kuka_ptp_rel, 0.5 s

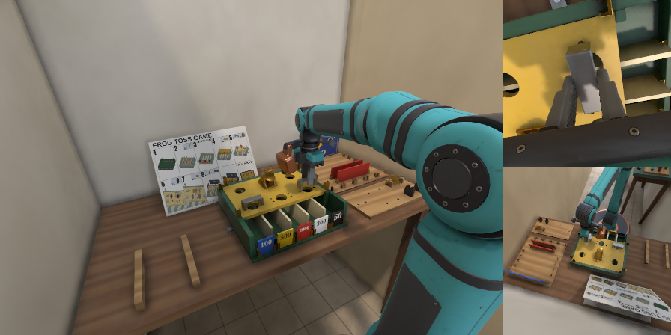R joints 18 -9 112 0 77 -107, 531 -152 932, 0 0 -100, -100 2 0, 23. Base. Camera -72 333 1354, 83 -36 -43, -43 -90 -6

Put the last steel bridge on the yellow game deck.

PTP_REL {A1 -0.01, A2 0.14, A3 1.10, A4 0.08, A5 -1.43, A6 -0.01}
GRIP(0.1)
